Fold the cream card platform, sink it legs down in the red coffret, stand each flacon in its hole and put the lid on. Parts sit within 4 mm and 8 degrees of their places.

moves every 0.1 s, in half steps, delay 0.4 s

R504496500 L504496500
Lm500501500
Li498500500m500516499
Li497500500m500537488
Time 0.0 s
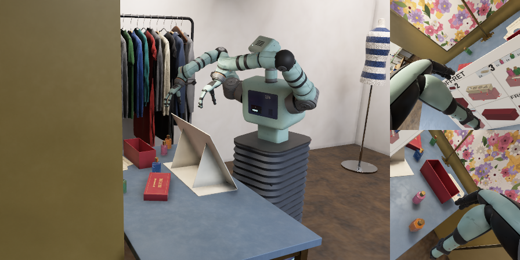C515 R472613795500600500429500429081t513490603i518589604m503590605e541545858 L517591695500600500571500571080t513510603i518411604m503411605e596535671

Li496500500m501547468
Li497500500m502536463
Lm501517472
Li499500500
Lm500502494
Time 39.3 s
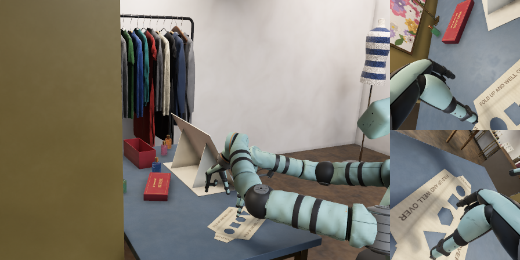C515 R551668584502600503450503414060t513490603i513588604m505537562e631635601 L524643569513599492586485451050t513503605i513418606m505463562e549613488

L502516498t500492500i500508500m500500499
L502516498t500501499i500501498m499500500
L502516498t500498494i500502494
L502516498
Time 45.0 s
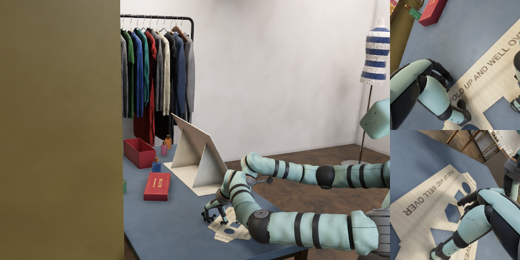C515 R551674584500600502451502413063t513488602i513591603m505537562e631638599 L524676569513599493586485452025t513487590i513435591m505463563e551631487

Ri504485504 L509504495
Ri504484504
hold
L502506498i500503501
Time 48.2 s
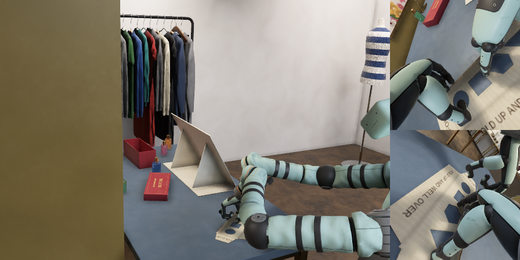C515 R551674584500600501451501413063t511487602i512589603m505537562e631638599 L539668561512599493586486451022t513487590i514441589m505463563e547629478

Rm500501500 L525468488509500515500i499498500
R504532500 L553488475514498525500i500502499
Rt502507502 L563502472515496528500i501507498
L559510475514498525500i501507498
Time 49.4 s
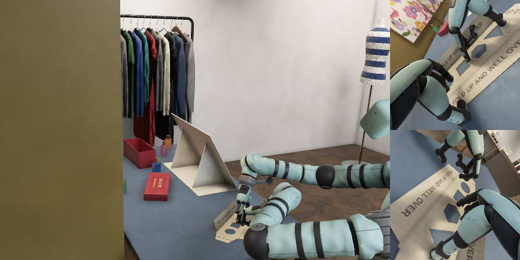C515 R551674584500600501451501413062t513488602i513589604m505537563e630638599 L553673555488599507587514453025t513487590i513434591m505463563e547635473

hold
L496504502500500502500t500501500
hold
L496506502
Rt503506501 Lt501501501
L494506503
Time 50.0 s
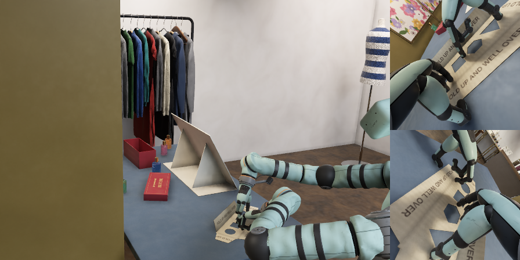C515 R551674584500600501452501413062t513488602i513589604m505537563e630638599 L553676555488599507587513453025t513487590i513434591m505463563e547636473

L489506505
L483506508
L481504510
L483504508t500499500
Lt500497500
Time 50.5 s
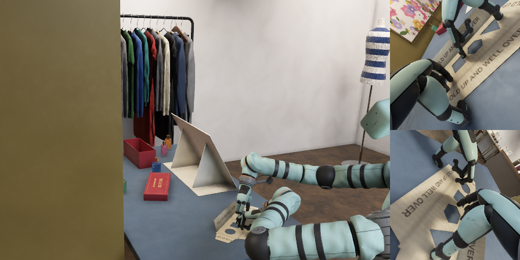C515 R551674584500600501452501413062t512488602i513589603m505537563e630638598 L553676555487599506587514453026t513488590i513434591m505463563e547636473

Lt501496499
Rt503505501i503486504 Lt501495499
hold
Lt502494499
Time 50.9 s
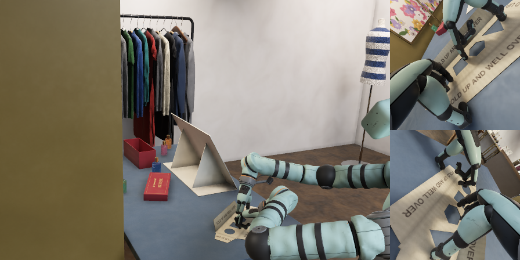C515 R551674584500600501451501413061t512489602i512588603m505537563e630638598 L551676556488599506587514453029t513490591i513434591m505463563e547636473

Lt502493499
L492502503t503493498
Ri504486503 L492498503t503492498
L491494505
R504532502t502505501 L491488505t503493497
L493486505
Rt501505501 L493486507t504493497
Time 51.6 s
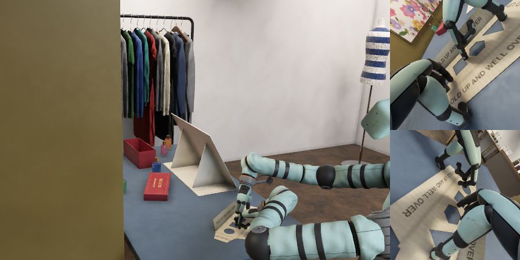C515 R551674584500600501451501413061t513489602i512588604m505537563e630638598 L551676556488599506587514453028t513490591i513434591m505463563e547636473

L489486509
Rt500505501i504486504 L491486507t499500500
L489482505t497504502
Ri504486504 L485482507t497505502
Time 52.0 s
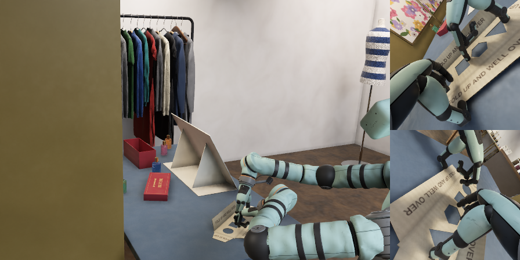C515 R550674584500600501451501413061t514489602i512588604m505537563e630638599 L550674556488599506587514453026t513487591i513434591m505463563e547635473

Rt499505500 L479486510
L475490514
Rt498505500 L474496516
Rt498505501i505485503 L474500516
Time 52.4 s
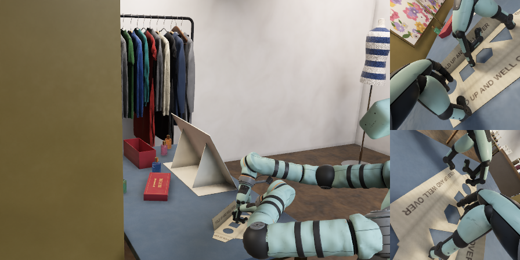C515 R550674584500600501451501413061t515489602i512588604m505537563e631638599 L548670558487599507587514453022t515483589i513434591m505463563e547633474

L475504514
Rt498506501 L477508512
Rt497507502 L483508506
hold
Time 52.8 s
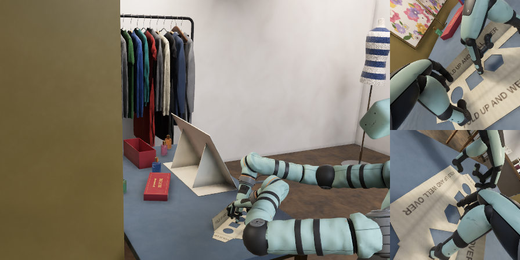C515 R550674584500600501451501413061t514489601i512589604m505537563e631638599 L543668560487599506587514453025t513487591i513434591m505463563e547632475

L498502502
Rt497508502
hold
hold
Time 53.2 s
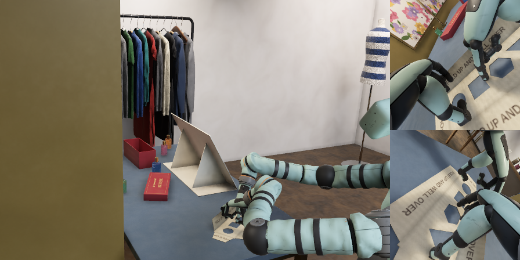C515 R550674584500600501450501413061t514489602i512588603m505537563e631638599 L538669563487599506587514453025t513487591i513434591m505463563e547632476

Rt496508501
Rt496507501i506486504 L500502504
hold
Ri506485504
hold
Rt496506500
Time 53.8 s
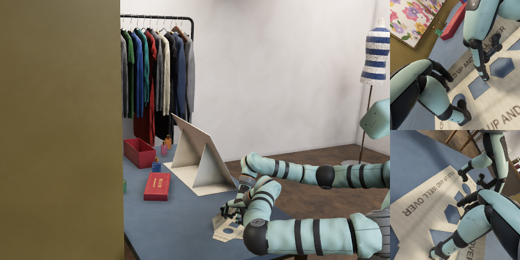C515 R550674584500600501450501413061t514489602i512588603m505537563e631638599 L538670563487599507587514453025t513487591i513434591m505463563e547632476

Rt495505500
hold
L502488498
L509466495
L530464483500502500500e493480491
Rt495506501 L558482463500506500500e492488479
Rt494506501 L560512462500506500500
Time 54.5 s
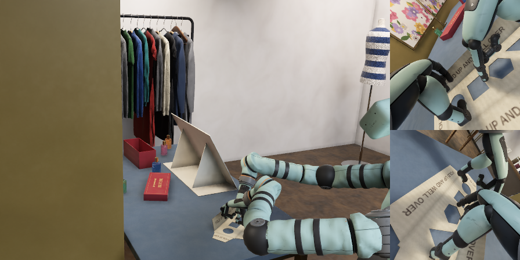C515 R550674584500600501450501414061t514489602i513589604m505537563e631638599 L539670563487599506587514453025t513487591i513434591m505463563e547632476

L539546476500504500500
L517560490
L504550498
L498532500
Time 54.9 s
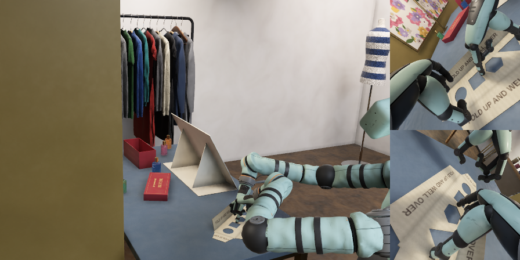C515 R550674584500600501450501414061t514489602i513589604m505537563e631638599 L548664557487599508586515451025t513487591i513434591m505463563e546629474

Rt494506500 L498514500
hold
hold
Rt494506500
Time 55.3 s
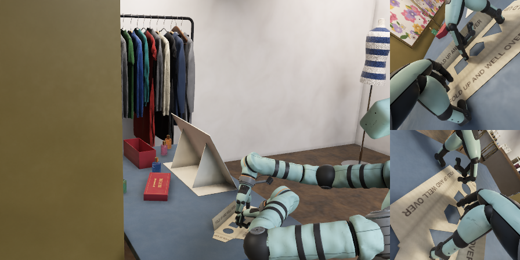C515 R550674584500600501450501414061t513489602i513588604m505537563e631638599 L551675555487599508585515450025t513487591i513434591m505463563e547635471

L498502502t500501500
L498504502500502498500
Rt494506501
L498504502
Rt494507501 L496504504t501501501
L491504505
L485504509
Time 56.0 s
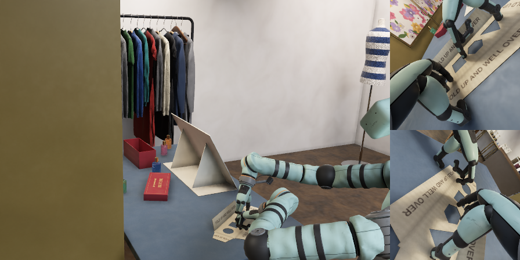C515 R550674584500600501450501414061t513489602i513589604m505537563e631638599 L551676555488599508585515449025t513487590i513434591m505463563e547636471

Ri506485504 L481504512
L485504509
L487504507
Ri507485504 Lt501496499
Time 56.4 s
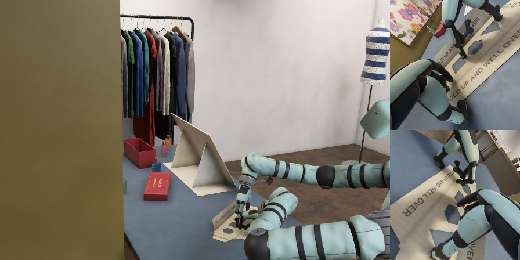C515 R550674584500600501449501414061t512489602i513588604m505537563e631638599 L551676556488599508585514449026t513487590i513434591m505463563e547636471

R502534502t496506501 Lt501495499
Lt501494498
Lt501493498
Lt501492498
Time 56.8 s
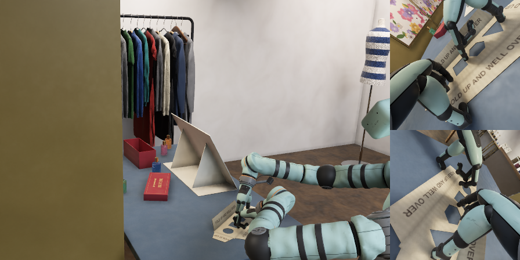C515 R551674584500600501449501414060t512490602i512589604m505537563e631638599 L549675557489599508585514449030t513491592i513434591m505463563e547636471

R504534502t496506501 L489502505t502492498
L489498505t502492497
Ri507486503 L491492505t502491497
Rt496506500 L491488507
L491488507t502492496
Rt496505500 L491488507
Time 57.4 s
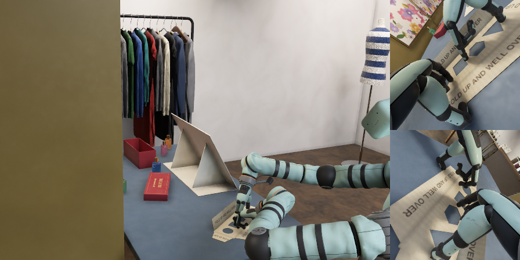C515 R550674584500600501449501414061t512489602i512588604m505537563e631638599 L549675556488599508585514449029t513490591i513434591m505463563e547636471

Ri508485504 L489486507
L491484507t500500499
Rt496505501i507485504 L489482507t498504502
L487482509t498505503
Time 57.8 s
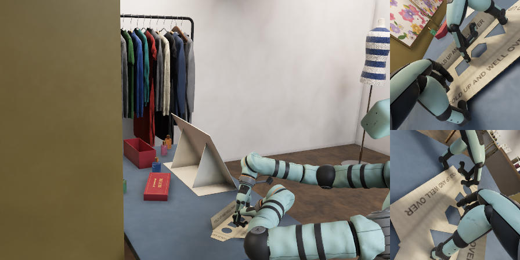C515 R550674584500600501449501414061t512489602i513588604m505537563e631638599 L549674557488599508585514449026t513487591i513434591m505463563e547635471

R506532501t496506501 L483486510t499504502
L477490514
L474494516
Ri506485503 L474498516
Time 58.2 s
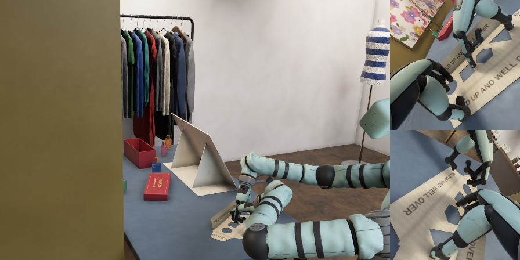C515 R550674584500600501449501414061t513489602i514588604m505537563e631638599 L547670558488599508585515449022t514483589i513434591m505463563e546633472

L474504516
Rt496505500 L477508514
L483508508
Ri505485504
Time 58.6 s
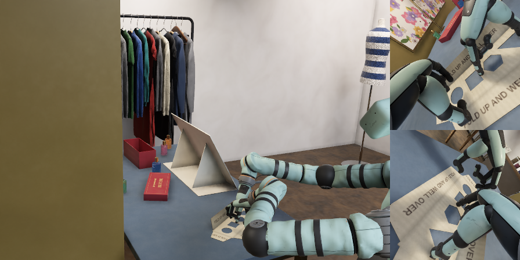C515 R550674584500600501449501414060t513490602i514588604m505537563e631638599 L542668561488599508585514449026t513487591i513434591m505463563e546631473

Rt495505501
hold
L498500502
hold
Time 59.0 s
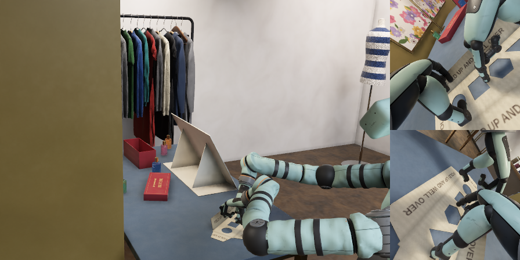C515 R550674584500600501450501414061t513489602i514589603m505537563e631638599 L537669564488599508585514449026t513487591i513434591m505463563e547632475

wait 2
L509478495
R506532501 L521460488498500500500
L547474472498502500500e493484489
Ri505486503 L566498460498504500500
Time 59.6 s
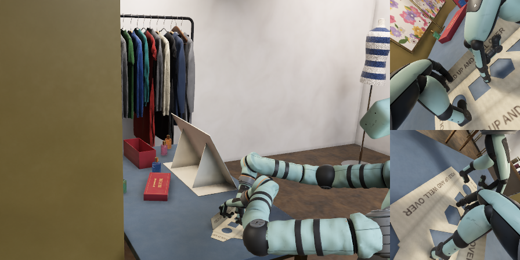C515 R550674584500600501450501414060t513489602i513588604m505537563e631638599 L537669564488599508585515449026t513487591i513434591m505463563e547632475

L549530469
Rt496505500 L524556484
L509556495
L502542500
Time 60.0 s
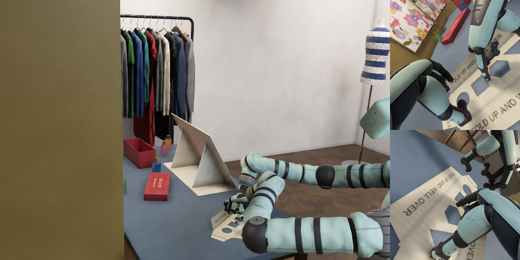C515 R550674584500600501450501414060t513489602i513588604m505537563e631638599 L543664560487599508584515448026t513487591i513434591m505463563e546629473

L500522502
hold
L498502500
hold
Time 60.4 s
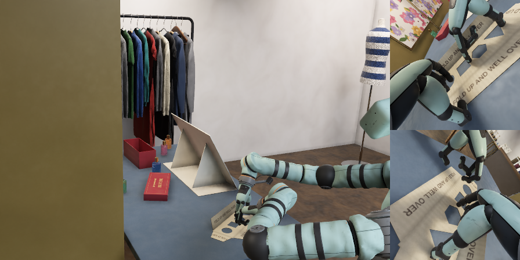C515 R550674584500600501450501414061t513489602i513588604m505537563e631638599 L550673556488599507584514447026t513487591i513434591m505463563e546635471

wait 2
L498504500502502502500t499500500
hold
Rt497506501 L496506500
L494506501
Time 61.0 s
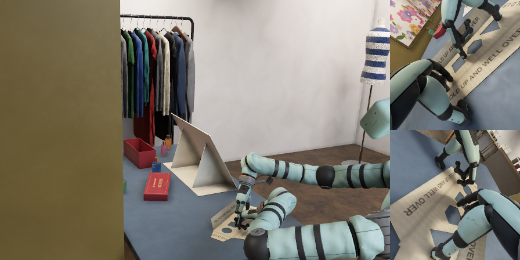C515 R550674584500600501450501414061t512489602i513588604m505537563e631638599 L550676556488599507584514447026t514487590i513434591m505463563e547636471

L492506503
L487504507
L481504510
L481504510
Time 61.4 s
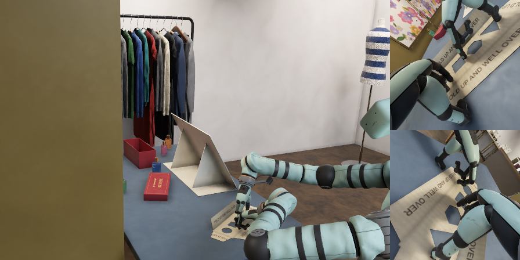C515 R550674584500600501450501414061t512489602i513588604m505537563e631638599 L550676556487599508583515447026t514487590i513434591m505463563e547636470

L483504508
hold
R504534502t499505501 Lt500495499
hold
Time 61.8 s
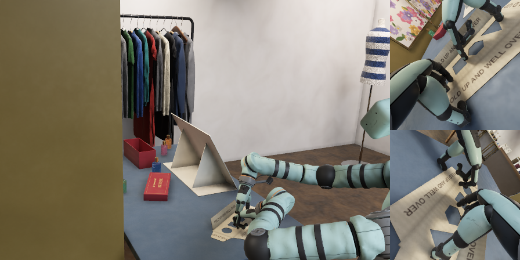C515 R550674584500600501450501414060t512490602i512588604m505537563e631638599 L549676557488599508583515447028t513489591i513434591m505463563e547636470

Lt501494499
Lt501493499
Rt500505501i507486504 L491504505t501493498
L491500505t501492498
L491496505t502492498
L491492505t502492497
L491488507t503491497
L491486507t503491496
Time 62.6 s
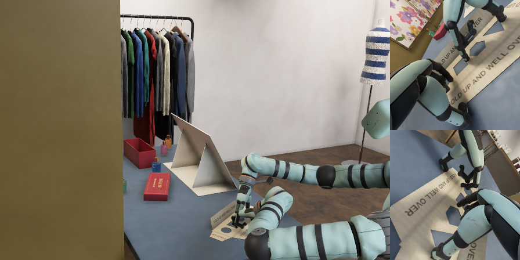C515 R550674584500600501450501414060t512489602i512588604m505537563e630638598 L548675557488599508583515447029t512490591i513434591m505463563e547636471

L489486507
L487486509t503492496
Ri507486504 L485484513t503493496
L483484514t503494496
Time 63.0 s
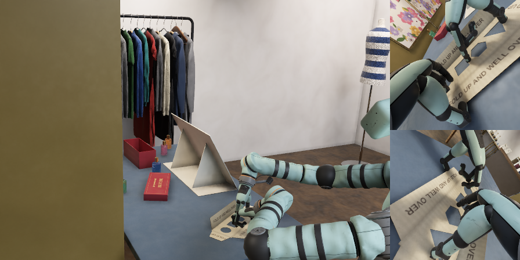C515 R550674584500600501450501413060t513489602i513588604m505537563e630638599 L548674557487599508583515446028t513489592i513434591m505463563e547635471

R504534500 L478488516
L474494520
Ri507486503 L472498521t503500500
L470504519t502503501
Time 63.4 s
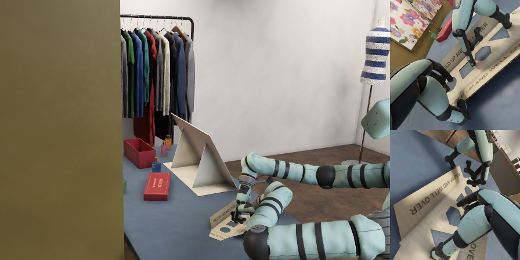C515 R550674584500600501450501414061t513489602i513588604m505537563e630638599 L547670557487599508583515446024t513485590i513434591m505463563e546633471

L472508517t502505502
L476514516t502506503
L479516514t501507503
L487514509t501508503
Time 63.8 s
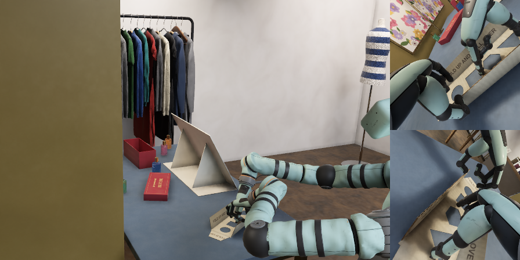C515 R550674584500600501450501414061t513489602i513588604m505537563e630638599 L542667561487599508583515447018t514480587i513434591m505463563e546631473

Lt501505501
hold
Lt500502500
hold
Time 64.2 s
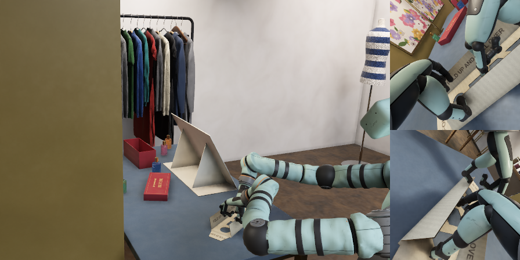C515 R550674584500600501450501414061t513489602i513588604m505537563e630638599 L537669564487599508583515447023t516485589i513434591m505463563e547632475

Lt499500500
L500492498t497498500i500502500m500500499
Rt497505501 L505472492500502500500t497495499i501504499m500500498
L503466488500510500500m500500497
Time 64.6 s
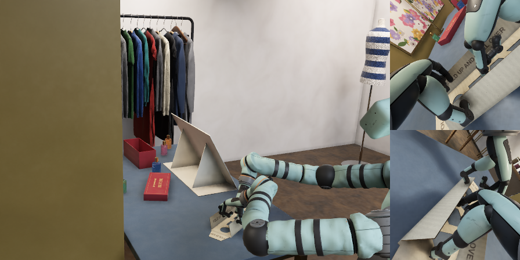C515 R550674584500600501450501414061t514489602i513588604m505537563e631638599 L536669564487599508583515447028t517489591i513434591m505463563e547632475

L497480488500524498500t499495499i501504499m500500497
L491494489500532498500t500496500i500503500m500500497
L487500487500536500500t500501501i500499501m500500502
L487500487500538500500i500500501e492490457
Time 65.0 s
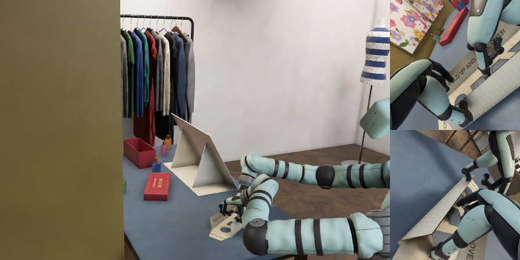C515 R550674584500600501450501414061t514489602i513588604m505537563e631638599 L537666563487599508583516446026t515488591i513436591m505463562e546630474

Rt497506501 L487500487500536500500t500500501i500498501
Ri506486503 L487500487500536500500t499500500i500501500
L487500487500536498500t500496499i500504499
L485500487500536498500t500499500i500501500
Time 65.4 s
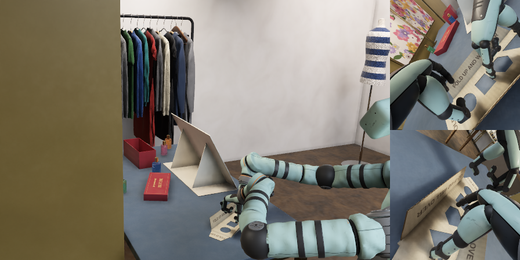C515 R550674584500600501450501414061t513489602i513588604m505537563e631638599 L536664560489599511569515429020t514484590i514439591m505463559e544629465

Ri505486503 L485502487500538498500t500496499i500503499
Ri505486504 L485502487500538500500t501499500i500500501
Rt496506501 L487500487500536500500t500499500i500502500
Rt496506500 L487500487500536500500t501496499i501505499m500500499
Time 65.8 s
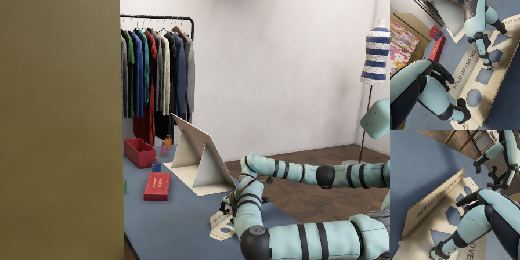C515 R550674584500600501450501414061t513489602i513588604m505537563e631638599 L533664557492599513546515413020t513484591i514439591m505463562e543627457

L487502487498536500500t500499500i500501500m500500501
L487502487498538500500t500496499i500503499m500500499
L487500489500538500500t500499501i499498501m500500501
R506532501 L487500489500536500500t500500501i500500501
